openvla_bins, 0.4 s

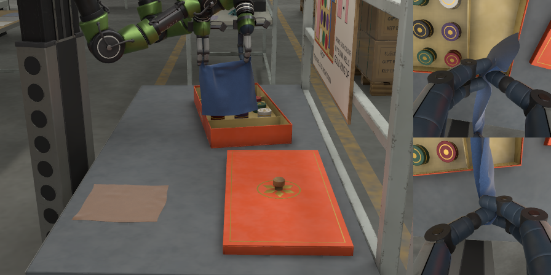R -16 -261 1899, 1 94 34, 12 34 -93, 0, tips 0 6 140, 12 5 144, -12 15 144. L 133 -270 1912, 2 94 34, 11 34 -93, 0, tips 0 13 142, 12 3 145, -12 -1 142. Base. Camera 1480, -2 -94 -34

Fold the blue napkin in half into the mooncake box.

161 129 141 128 128 128 0 128 128 128 128 128 128 128 128 128 161 129 141 128 128 128 0 128 128 128 128 128 128 128 128 128 128 128 128
